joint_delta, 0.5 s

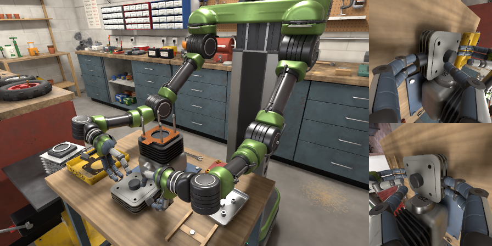R joints 12 44 55 82 -104 97, 700 -155 71, -1 64 -77, 1 -77 -64, 74, tips 0 -56 146, 12 36 146, -12 36 147. L joints -3 40 57 83 -88 98, 698 -14 57, 0 -68 -73, 0 -73 68, 55, tips 0 36 146, 12 -37 147, -12 -37 147. Torso joints 444. Base. Camera 1027 395 549, -70 -56 -44, -61 79 -4

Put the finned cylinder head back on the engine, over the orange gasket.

R492490518500511510496t500505499i500500500m500500500 L495500488476509486499t500500500i500500500m500500500 B500500500
